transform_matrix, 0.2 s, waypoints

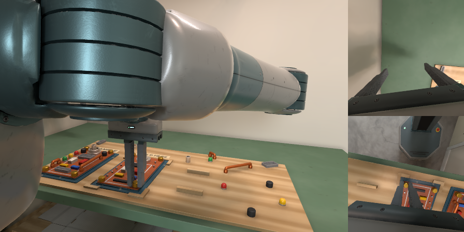R 403 -164 37, 0 0 -100, 10 99 0, 17. L 804 275 112, 0 0 -100, 8 -100 0, 128. Base. Camera -135 -332 328, 97 13 -20, 14 -99 3
right matrix: -0.995 0.102 0.002 0.403 0.102 0.995 0.000 -0.164 -0.002 0.001 -1.000 0.037; gripper: 0.017
left matrix: 0.996 0.084 0.002 0.804 0.084 -0.996 0.001 0.275 0.003 -0.001 -1.000 0.112; gripper: 0.128
base: 0.000 0.000 0.000

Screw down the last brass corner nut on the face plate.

right matrix: -0.751 0.660 0.001 0.403 0.660 0.751 -0.001 -0.164 -0.001 0.000 -1.000 0.037; gripper: 0.000
left matrix: 0.996 0.084 0.002 0.804 0.084 -0.996 0.000 0.275 0.002 0.000 -1.000 0.112
